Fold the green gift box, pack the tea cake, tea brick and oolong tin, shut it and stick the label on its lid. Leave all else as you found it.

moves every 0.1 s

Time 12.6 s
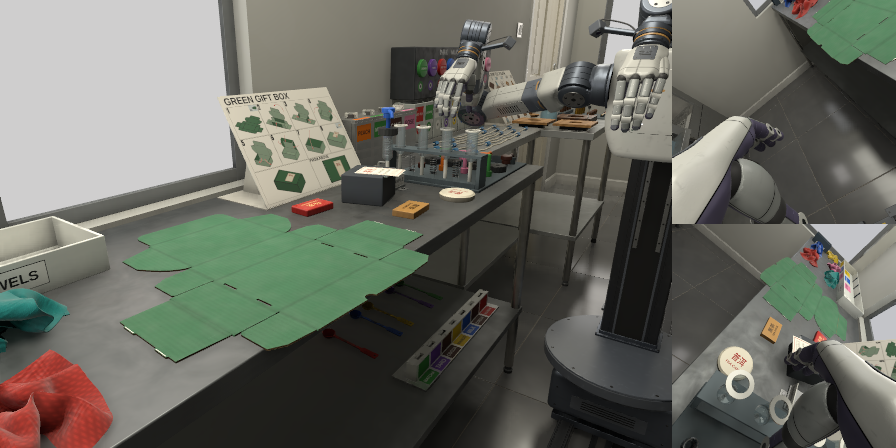C519 R583536577500600500439500420096t515488623i521606624m504606625r487607622l472604602e614542656 L636532480500600500560500580096t515512623i521394624m504394625r487393622l472396602e718497451

hold
R500498500 L500498500
R500494500e500494500 L500494500e500494500
R500488500e500487500 L500488500e500487500
R500481500e500481500 L500481500e500481500
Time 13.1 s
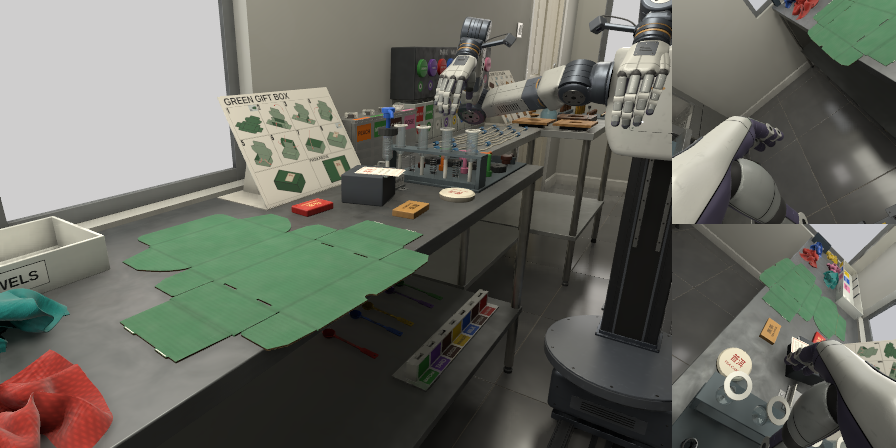C519 R582534577500600500439500420096t515488623i521606624m504606625r487607622l472604602e614540655 L636529479500600500560500580096t515512623i521394624m504394625r487393622l472396602e718494451

R500476500e499478499 L500476500e500478500
R500471500e497474498 L500472500e500475501
R500474500e498475499 L500474500e500476501
R500479500e500479500 L500478500e500479500
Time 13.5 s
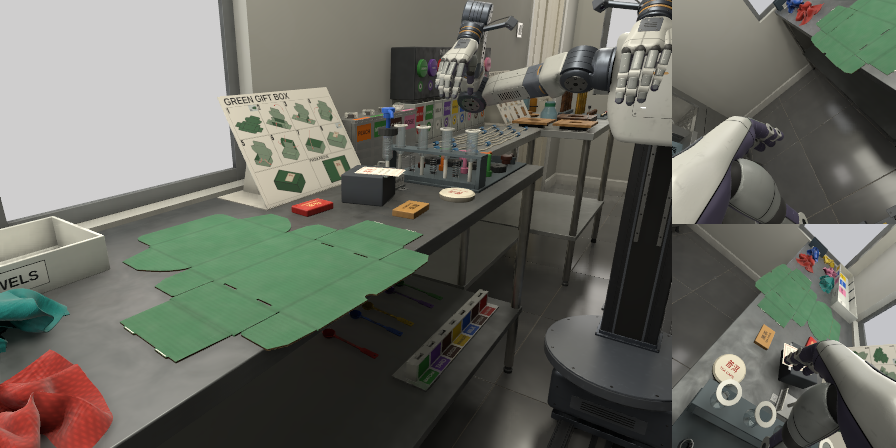C519 R582523577500600500440500420096t515488623i521606624m504606625r487607622l472604602e613530655 L636519479500600500560500580096t515512623i521394624m504394625r487393622l472396602e718485451

R500481500e501480500 L500480500e500479500
R500479500e500479500 L500479500e500478500
R500478500e500478500 L500478500e500478500
R500477500e500478500 L500477500e500478500
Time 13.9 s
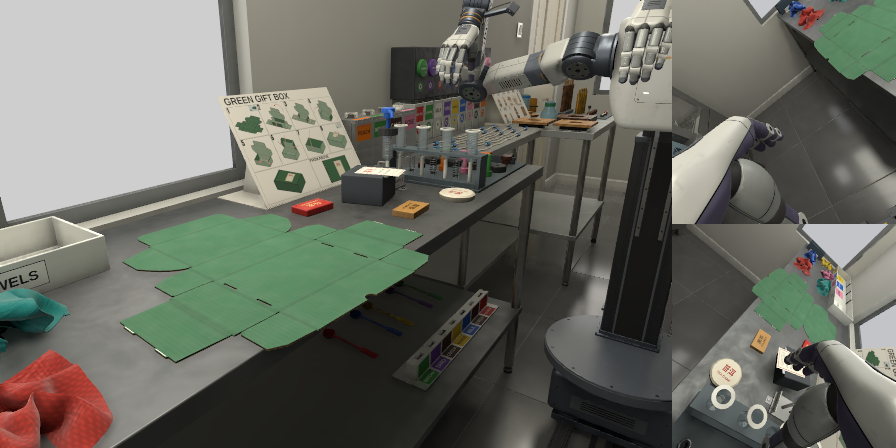C519 R582515577500600500440500420096t515488623i521606624m504606625r487607622l472604602e613522655 L636510479500600500560500580096t515512623i521394624m504394625r487393622l472396602e718476451

R500478500e500477500 L500478500e500478500
R500480500e501479500 L500480500e500479500
R500479500e500479500 L500479500e500478500
R500479500e501479500 L500479500e500478500
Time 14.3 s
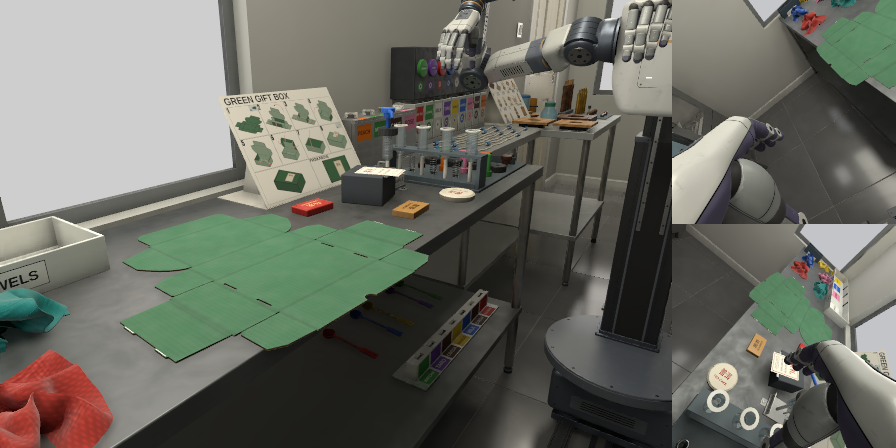C519 R582506577500600500439500420096t515488623i521606624m504606625r487607622l472604602e613513655 L636501479500600500560500580096t515512623i521394624m504394625r487393622l472396602e718467451

R500478500e500477500 L500478500e500478500
R500478500e500478500 L500478500e500478500
R500479500e500479500 L500479500e500479500
R500481500e502480501 L500481500e500480500
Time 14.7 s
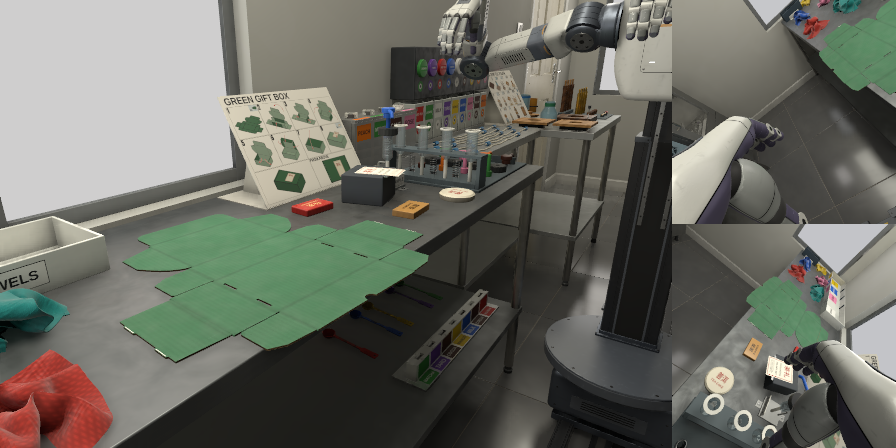C519 R582497577500600500440500420096t515488623i521606624m504606625r487607622l472604602e613504655 L636492479500600500560500580096t515512623i521394624m504394625r487393622l472396602e718458451

R500485500e504482502 L500486500e500482499
R500492500e503488501 L500492500
hold
R500500500 L500500500
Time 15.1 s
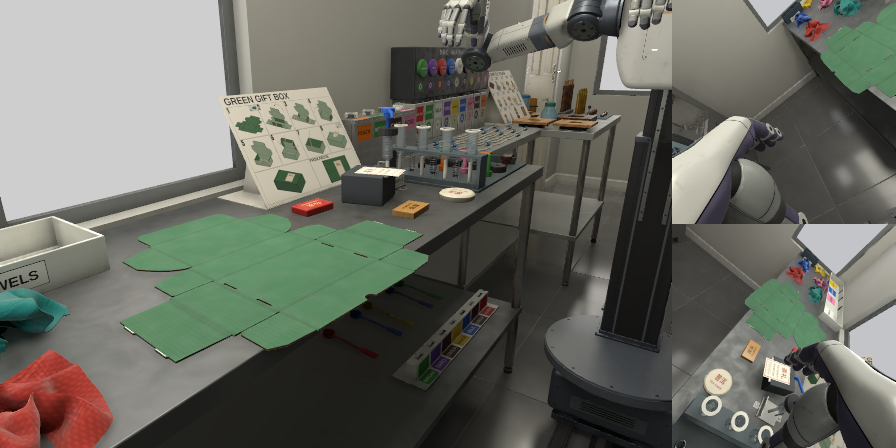C519 R583493577500600500439500420096t515488623i521606624m504606625r487607622l472604602e615499656 L636489480500600500560500580096t515512623i521394624m504394625r487393622l472396602e718453451

hold
hold
hold
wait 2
R499501500500501499500
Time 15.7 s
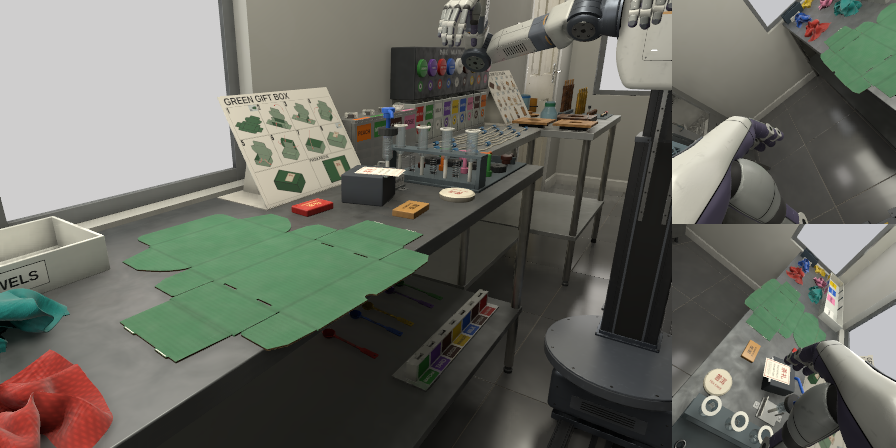C519 R583493577500600500439500420096t515488623i521606624m504606625r487607622l472604602e614499656 L636489479500600500560500580096t515512623i521394624m504394625r487393622l472396602e718453451

R499502499499501498500
R498504498499502497500e499504499
R498505498499502496500e497506496
R497507497499503495500e497507496
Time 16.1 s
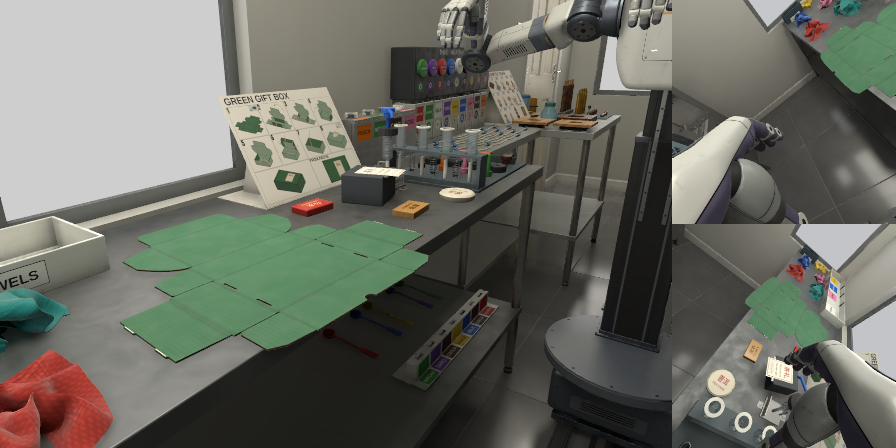C519 R582494576504600498438501422096t515488623i521606624m504606625r487607622l472604602e614500655 L636489480500600500560500580096t515512623i521394624m504394625r487393622l472396602e718453451

R496508496498503494500e498506496
R496510496498504493500e498507496
R496511495498505493500e498509495
R496512493498505492500e496510493
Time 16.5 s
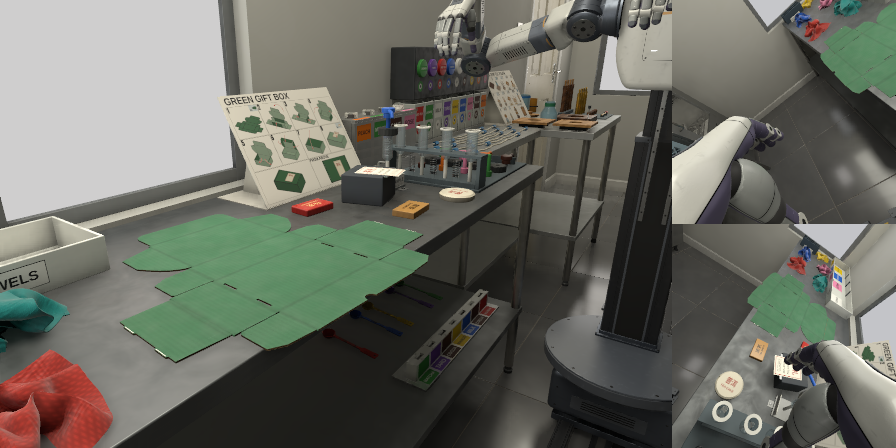C519 R581498574513599495434505425096t515488623i521606624m504606625r487607622l472604602e613503653 L636489480500600500560500580096t515512623i521394624m504394625r487393622l472396602e718453451

R496513492497505491500e496511491
R496515491498506489500e495511491
R496516489498506489500e495510490
R496518487498506489500e494510488
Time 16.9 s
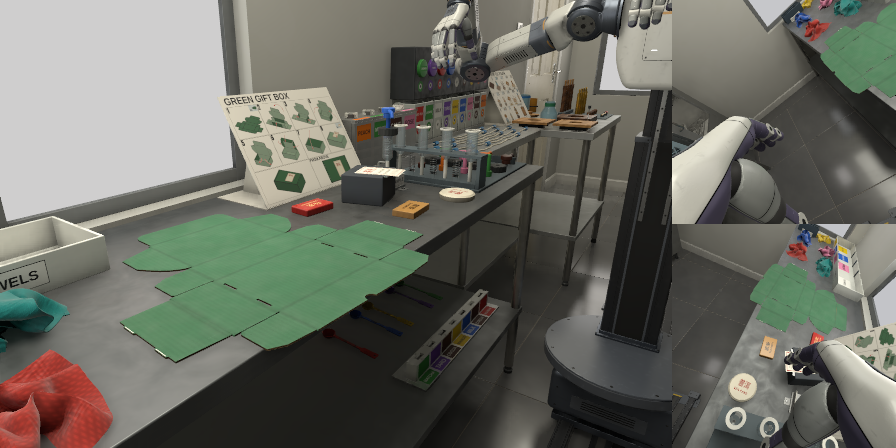C519 R580504570527596491429513430096t515488623i521606624m504606625r487607622l472604602e611507649 L636488480500600500560500580096t515512623i521394624m504394625r487393622l472396602e718453451

R496519485499506488500e494512488
R497520483499506487500e492512485
R498520481500506487500e492512485
R499520480501506487500e491512483
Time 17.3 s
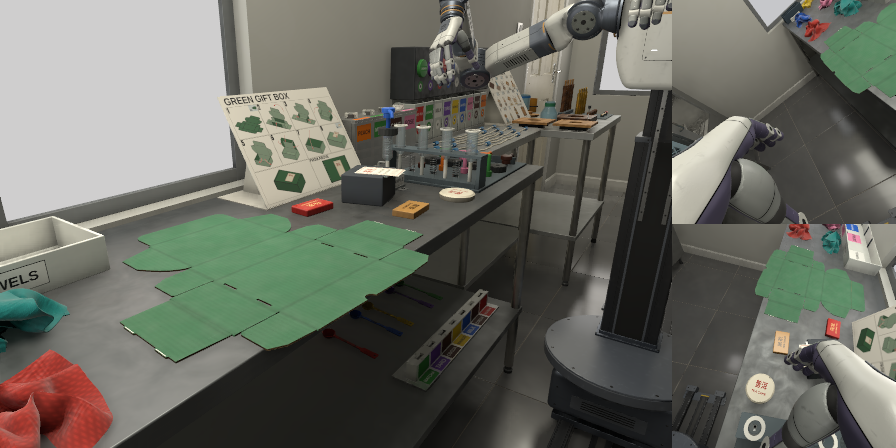C519 R579512564543590487427525436096t515488623i521606624m504606625r487607622l472604602e608512644 L636489480500600500560500580096t515512623i521394624m504394625r487393622l472396602e718453451

R499520478502506487500e490510482
R500521476502506488500e490510480
R502521474503506488500e490509479
R503521473504506488500e489508478
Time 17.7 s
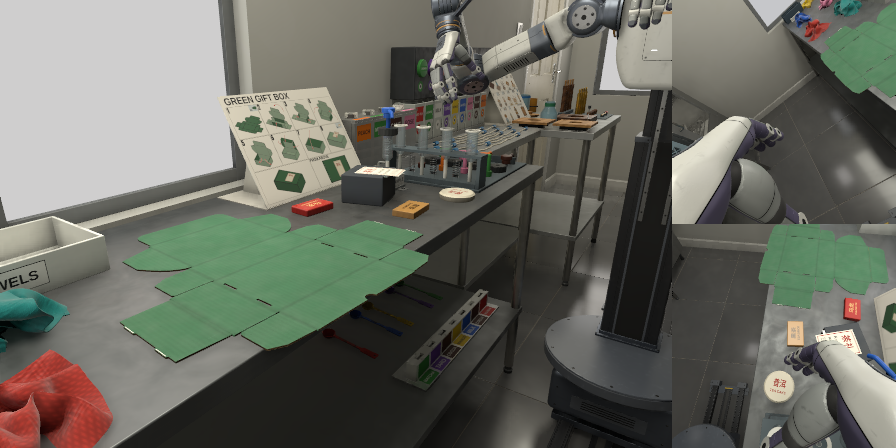C519 R580520554557581486428541443096t515488623i521606624m504606625r487607622l472604602e604516636 L636488480500600500560500580096t515512623i521394624m504394625r487393622l472396602e718453451

R503521472506506489500e488506476
R504521471507505490500e487505475
R505520470507505490500e487503474
R506520470508505491500e487501474
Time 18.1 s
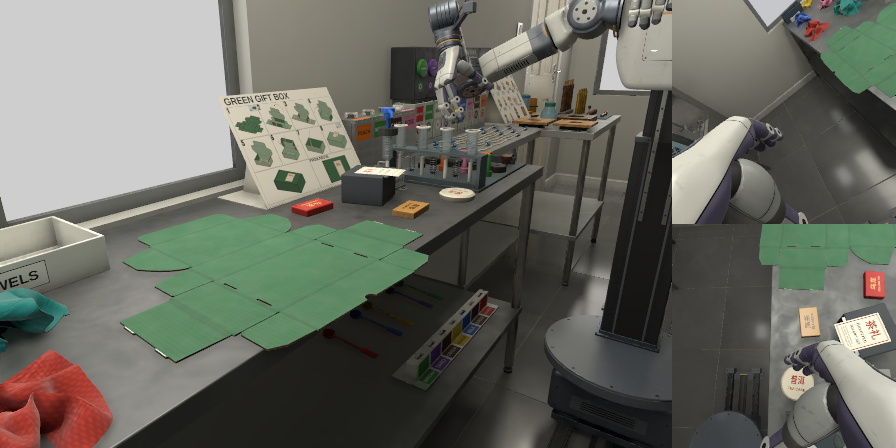C519 R582528542568573489432556453096t515488623i521606624m504606625r487607622l472604602e599518626 L636489479500600500560500580096t515512623i521394624m504394625r487393622l472396602e718453451

R506519471510506493500e487498474
R506518473511505495500e487496474
R506517474511506496500e487493474
R505516475512506497500e487491473
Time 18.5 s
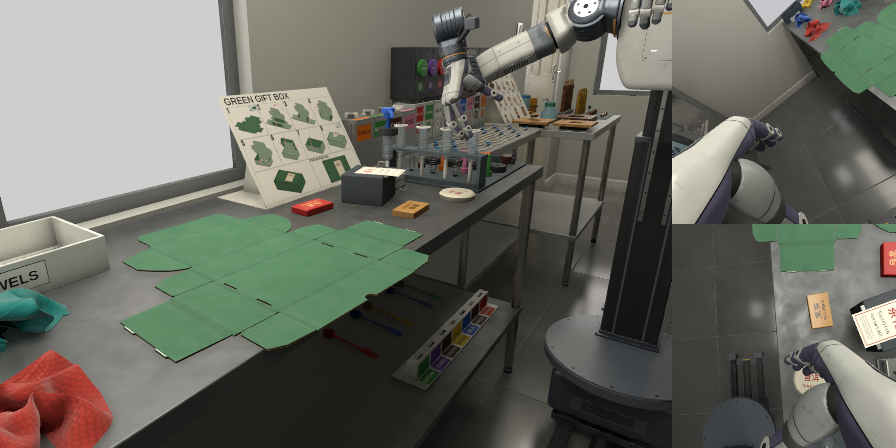C519 R585535531573568494434568467096t515488623i521606624m504606625r487607622l472604602e594516615 L636488479500600500560500580096t515512623i521394624m504394625r487393622l472396602e718453451

R504515477513506499500e488490474
R502514480513506501500e488488475
R500513483513507503500e489486476
R498512485514507504500e489483477
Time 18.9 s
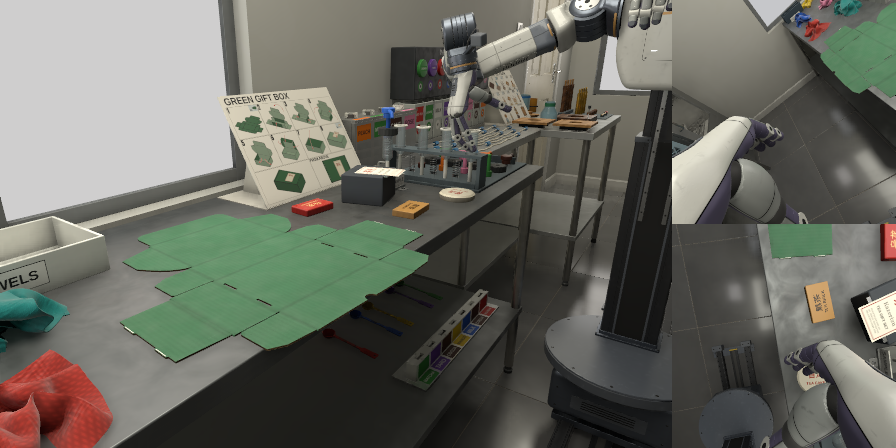C519 R586541523573569500432572486096t515488623i521606624m504606625r487607622l472604602e589512604 L636489479500600500560500580096t515512623i521394624m504394625r487393622l472396602e718453451

R495511488514507506500e490481478
R492509491513508507500e491481480
R490507493513508508500e492480481
R487506496513509509500e492478482
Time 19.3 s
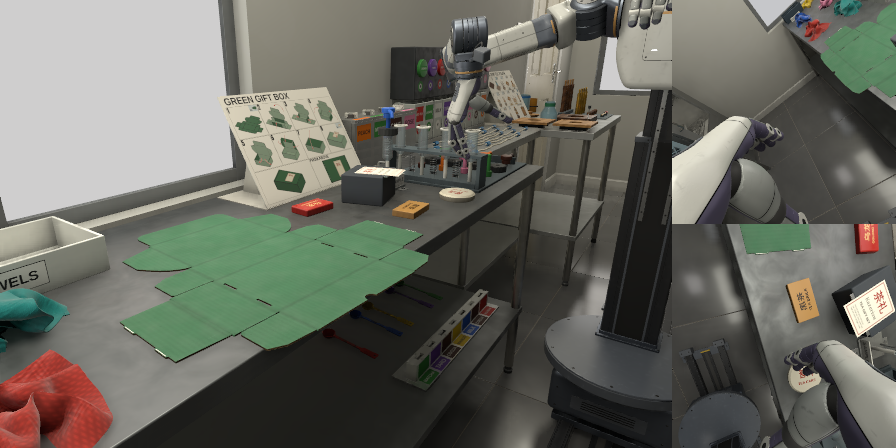C519 R583545519566574506425566508096t515488623i521606624m504606625r487607622l472604602e585504596 L636488479500600500560500580096t515512623i521394624m504394625r487393622l472396602e718453451

R484503498512509511500e493477484
R482501500511509512500e495480487
R481499502510509512500e496480488
R479498505510509512500e496478488
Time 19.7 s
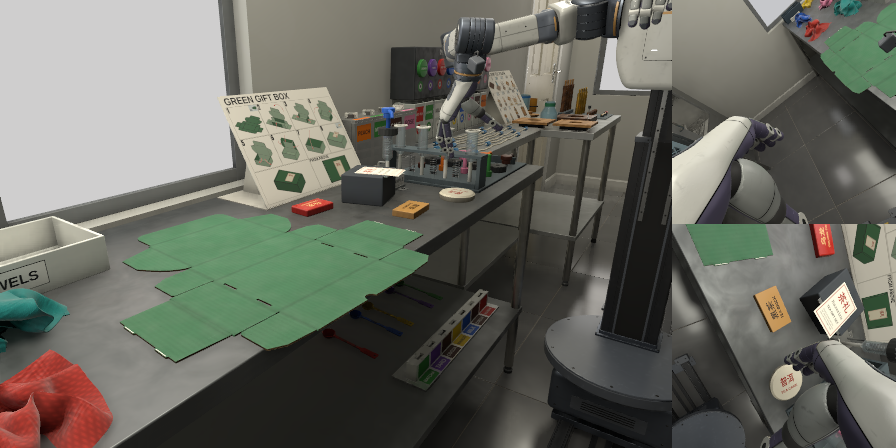C519 R575546519555583511418551527096t515488623i521606624m504606625r487607622l472604602e583495589 L636488479500600500560500580096t515512623i521394624m504394625r487393622l472396602e718453451

R478496506510509512500e497478490
R477494507509509512500e498479492
R477492508508509513500e498479492
R477491509507509512500e499480495
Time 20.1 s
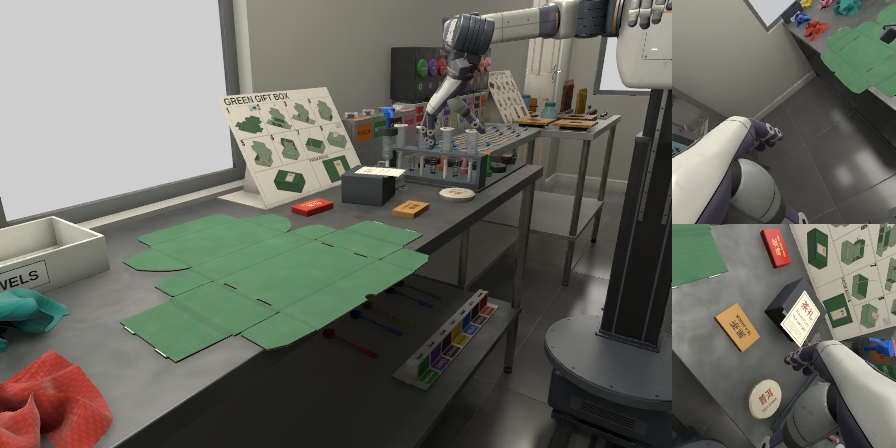C519 R565544522542590515416532544096t515488623i521606624m504606625r487607622l472604602e582486585 L636489479500600500560500580096t515512623i521394624m504394625r487393622l472396602e718453451

R479490510506508512500e499483496
R479489510505508511500e499482496
R481489510505507510500e499484497
R482488509504506509500e500485497 Le500500500
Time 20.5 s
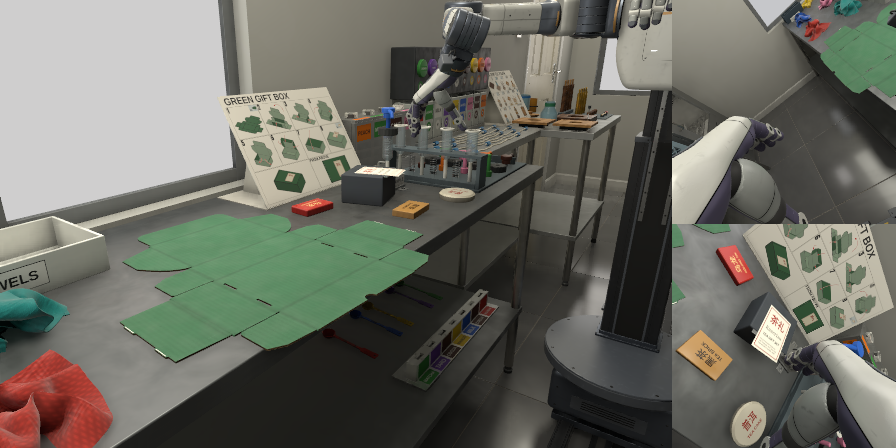C519 R556540526529594518418515555096t515488623i521606624m504606625r487607622l472604602e581479584 L636489479500600500560500580096t515512623i521394624m504394625r487393622l472396602e718453451

R484490509504505508500e500489497
R486491508503505508500e500491497
R489493507502504506500e500491497
R491494505502503505500e501491500
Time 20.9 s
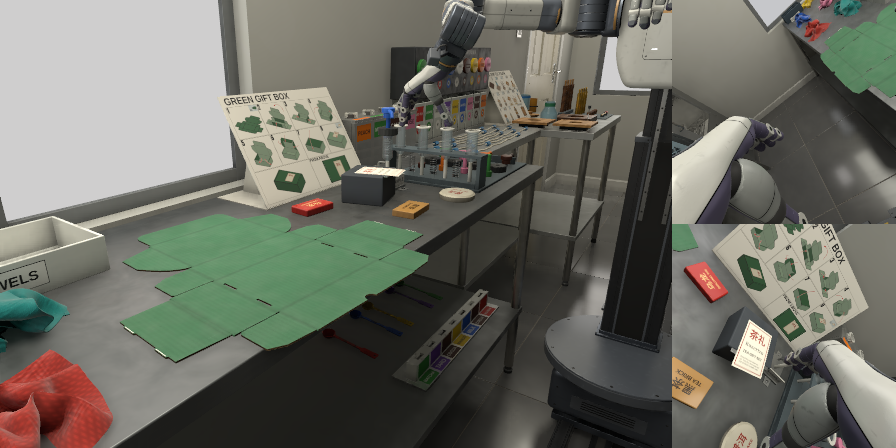C519 R550536529521596520421504561096t515488623i521606624m504606625r487607622l472604602e582475583 L636489480500600500560500580096t515512623i521394624m504394625r487393622l472396602e718453451

R494495504502503504500
R496496502
hold
hold
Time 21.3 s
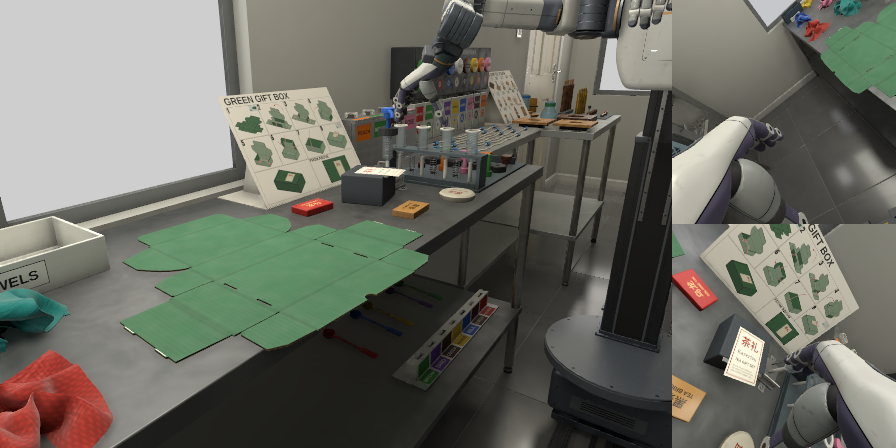C519 R548535531518596522423500563096t515488623i521606624m504606625r487607622l472604602e582473583 L636488479500600500560500580096t515512623i521394624m504394625r487393622l472396602e718453451

R500500500
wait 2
B501500500
B508500497
B520500493
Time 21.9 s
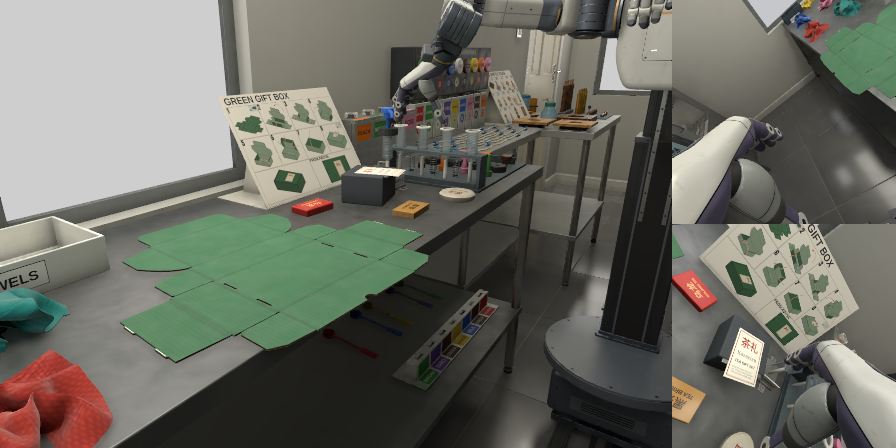C519 R547534530518596521423500564096t515488623i521606624m504606625r487607622l472604602e581473582 L635488479500600500561500579096t515512623i521394624m504394625r487393622l472396602e717453450

B534500489
B545501486
B553502483
B560502480
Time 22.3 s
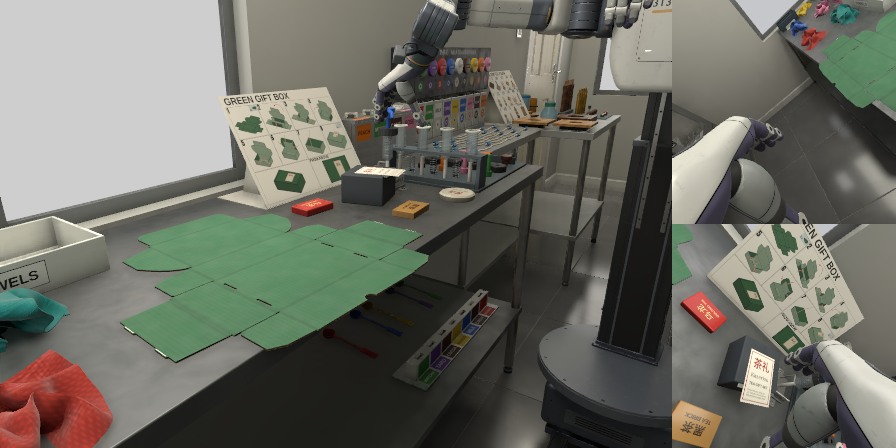C519 R532535521519596521426500567096t515488623i521606624m504606625r487607622l472604602e571473574 L618489466500600500564500576096t515512623i521394624m504394625r487393622l472396602e702453436

B562502479
B561504480
B557505481
B551504483
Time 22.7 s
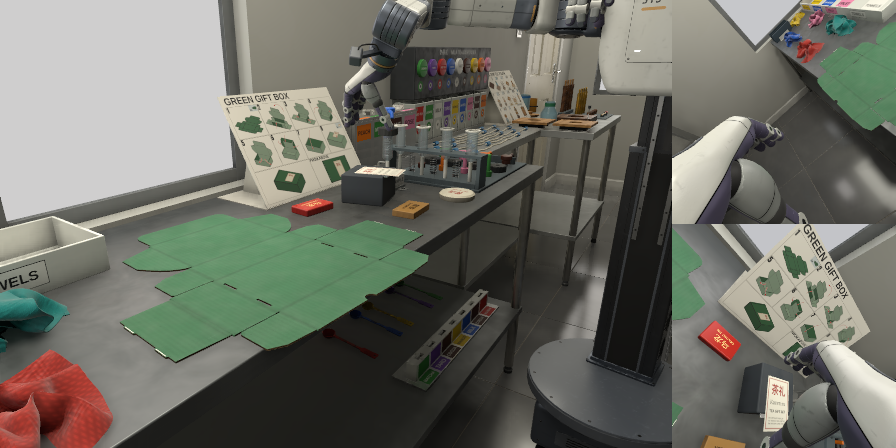C519 R515535511520596519430500571096t515488623i521606624m504606625r487607622l472604602e556473561 L596489450500600500569500572096t515512623i521394624m504394625r487393622l472396602e678453415

B542505486
B530504490
B517502494
hold
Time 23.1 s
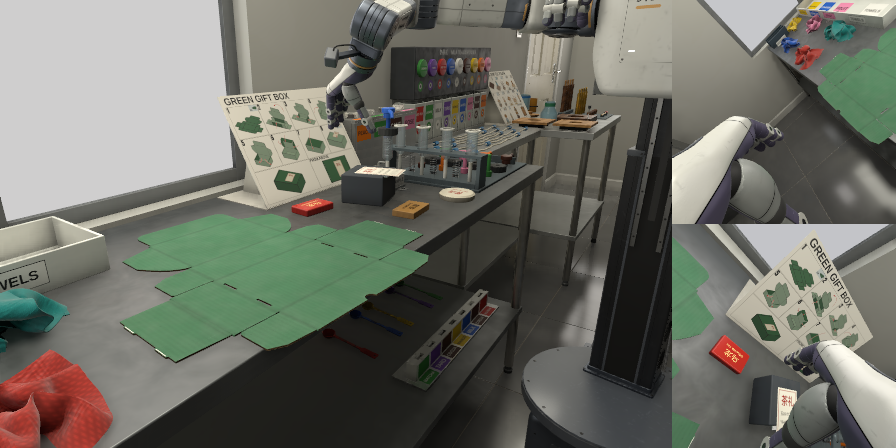C519 R507535506521596519432500573096t515488623i521606624m504606625r487607622l472604602e548473554 L587489443500600500571500570096t515512623i521394624m504394625r487393622l472396602e665453404

hold
hold
hold
hold
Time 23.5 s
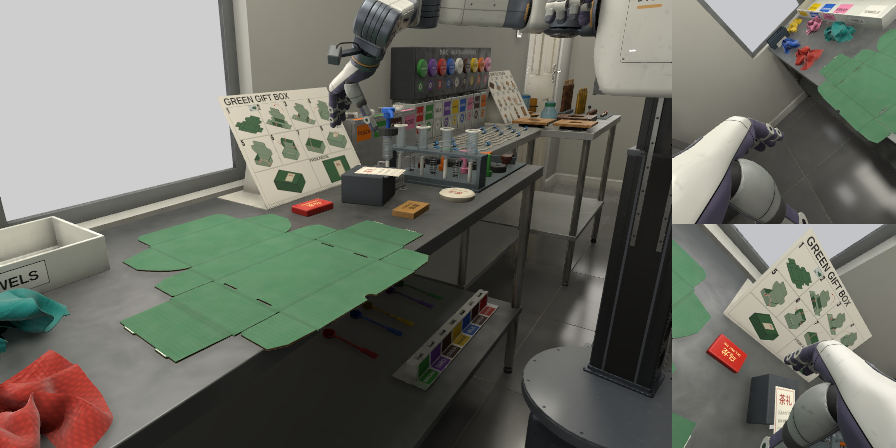C519 R508535507520596519432500573096t515488623i521606624m504606625r487607622l472604602e549473554 L588488444500600500571500570096t515512623i521394624m504394625r487393622l472396602e666453405

R486513507t500503501i500497501m500496500r500497500l500498501 B500500500
R474523516t500512501i500488501m500488500r500488500l500491505
R468529522m500488500r500488500l500492504
R467529521t500507501i500495500m500501500r500494500l500495502
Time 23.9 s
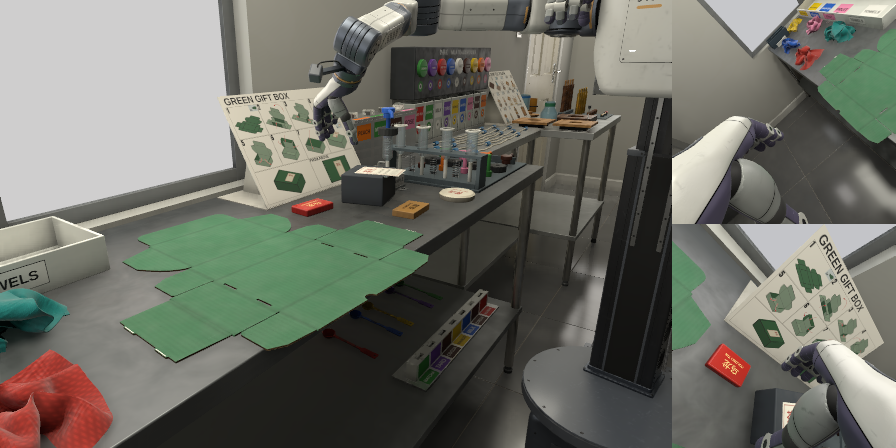C519 R498544513521596519432501573080t515499624i521594625m504595625r488595622l472595607e548477554 L588488444500600500571500571096t515512623i521394624m504394625r487393622l472396602e666453405

R467530520t500510501i500496500m500498500r500496500l500496502
R468530519t500503500i500497500m500495500
R471533518t500510500i500495500m500496500
R475536516t501523498i500487500m500493499e501518484
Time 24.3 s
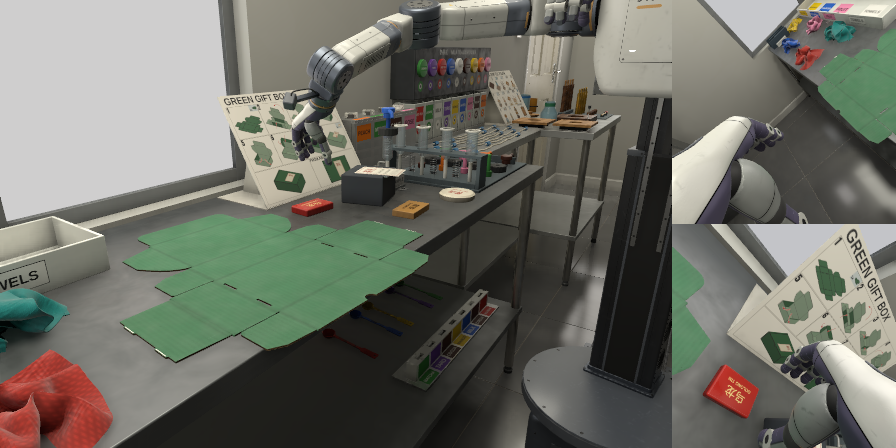C519 R485557521521596519432501573068t515508625i521589626m504593625r488592622l472593608e548484551 L588488444500600500571500571096t515512623i521394624m504394625r487393622l472396602e666453405

R483542510t500502500i500498500m500498500e503521482
R492542504t500489499i500505500e503522482
R498529501
R499511500m500501500
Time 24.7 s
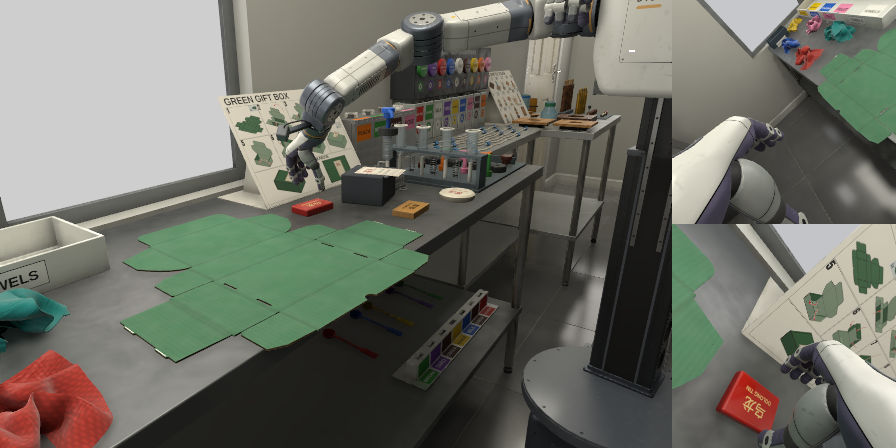C519 R482570523521596519432500573072t515504624i521591626m504591625r488592622l472593608e550492544 L588489444500600500571500571096t515512623i521394624m504394625r487393622l472396602e666453405

hold
hold
hold
R500511500
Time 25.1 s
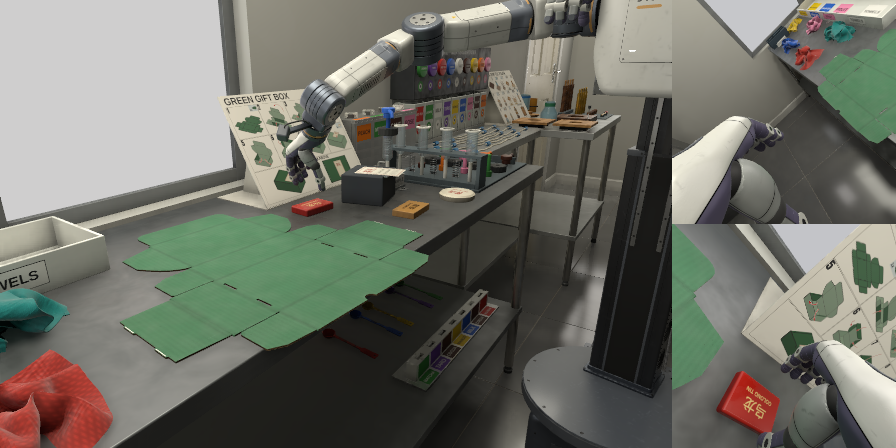C519 R482570523520596519432500573074t515502624i521591626m504592625r488592622l472593608e550492544 L588488444500600500571500570096t515512623i521394624m504394625r487393622l472396602e666453405

R500521500
R501528500
R500526500
R501520500
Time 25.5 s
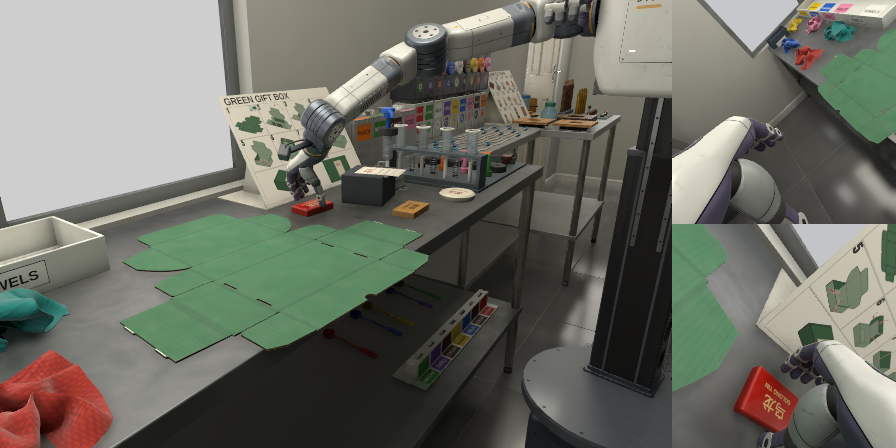C519 R482581523521596519432500573074t515502624i521591626m504592625r488592622l472593608e551498540 L588488444500600500571500571096t515512623i521394624m504394625r487393622l472396602e666453405

R500513500
R500510501
R500509500
hold
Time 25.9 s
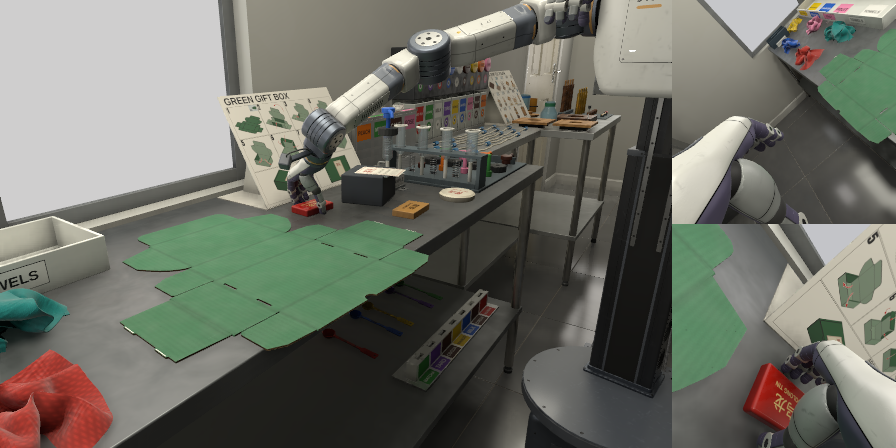C519 R482585523520596519432500573074t515502624i520592626m504592625r488592622l472593608e553502537 L588488444500600500571500571096t515512623i521394624m504394625r487393622l472396602e666453405

R500503500
hold
Ri501499500
hold
Rt500514500i501489500m500488500r500488500l500489501
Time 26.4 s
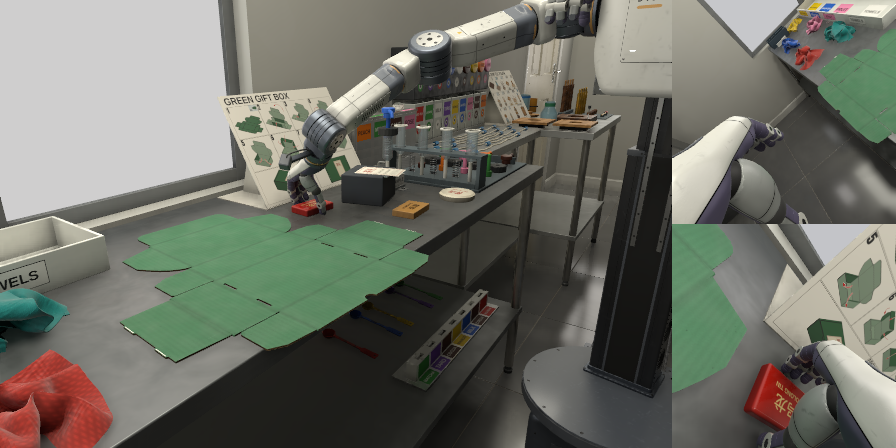C519 R482585523520596519432499573073t515503624i520591625m504591625r488592622l472592608e553502537 L588488444500600500571500570096t515512623i521394624m504394625r487393622l472396602e666453405

Ri501488500
Rt500512500m500488500r500488500l500487500
Rt500497500i500488500m500501500r500498500l500495500
Rt499499500i500492500m500499499l500499500
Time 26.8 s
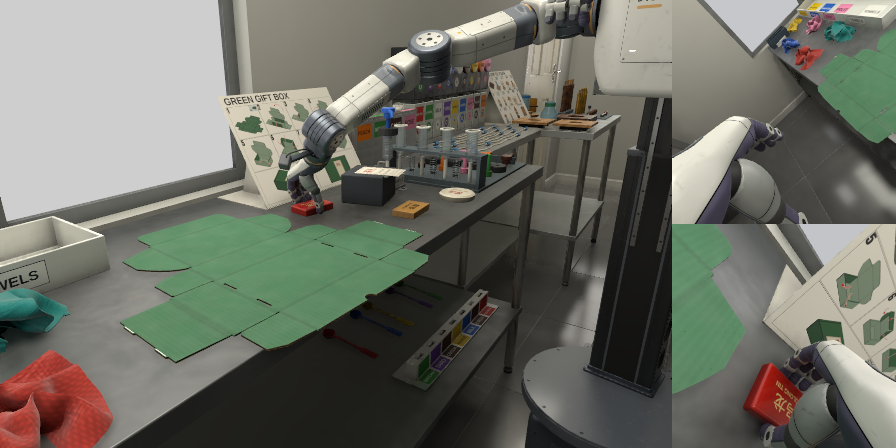C519 R482585523520596519432499573057t516510624i520582625m504582626r487581622l472578609e553502537 L588488444500600500571500570096t515512623i521394624m504394625r487393622l472396602e666453405

Rt499505500i500501500m500498499r500499500
Rt500511500i501498500m500496500
Rt501514499i501496500m500496500r500498500l500501500
Ri501494500
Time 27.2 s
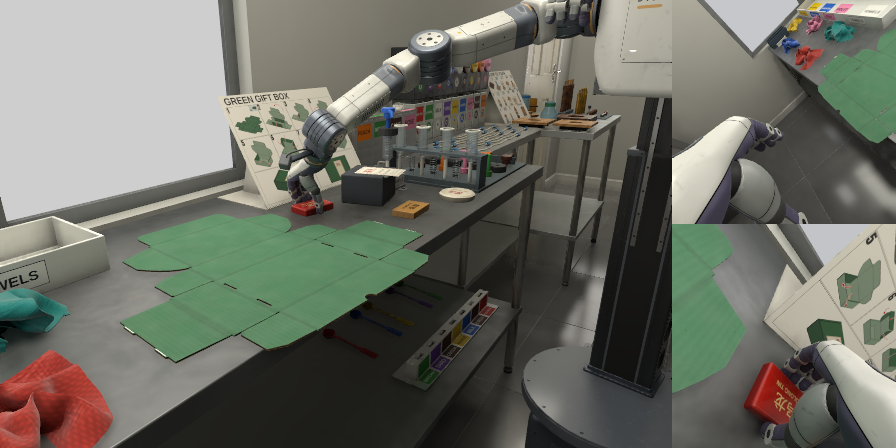C519 R482585523520596519432499573054t516513625i520582625m504582626r487582622l472580609e553502537 L588488444500600500571500571096t515512623i521394624m504394625r487393622l472396602e666453405

Rt500513499i500492500m500493499l500499500
R505494495r500497499l500498500
R513478487
R524469480500499500500
